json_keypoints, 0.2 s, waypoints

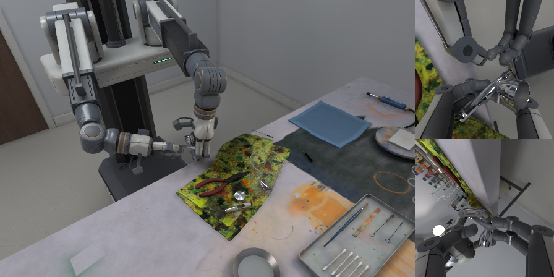R 625 -83 36, 49 82 -30, -68 14 -72, 20, tips 0 -19 130, 12 18 131, -12 18 130. L 641 -45 11, -10 -17 -98, -94 34 4, 0, tips 0 1 126, 12 2 127, -12 0 128. Camera 1149 -351 543, -65 44 -62, 59 81 -3
{"right": {"points": [566.9, -181.3, 71.7, 639.1, -85.7, 50.5, 611.6, -79.8, 21.5], "thumb": [0.0, -19.3, 129.8], "index": [11.5, 18.2, 130.8], "middle": [-11.5, 18.2, 130.5]}, "left": {"points": [652.8, -24.3, 128.4, 631.2, -41.1, 11.1, 649.9, -48.0, 10.3], "thumb": [0.0, 0.7, 125.9], "index": [11.5, 1.8, 127.4], "middle": [-11.5, -0.1, 127.7]}}

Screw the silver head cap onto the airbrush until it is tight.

{"right": {"points": [558.2, -193.0, 77.7, 630.2, -97.2, 57.0, 603.3, -91.7, 27.7], "thumb": [0.0, -19.2, 129.9], "index": [11.5, 18.4, 130.9], "middle": [-11.5, 18.9, 130.4]}, "left": {"points": [654.4, -21.8, 138.0, 632.8, -38.6, 20.7, 651.5, -45.5, 20.0], "thumb": [0.0, -11.9, 116.2], "index": [11.5, 12.4, 120.2], "middle": [-11.5, 12.4, 120.6]}}
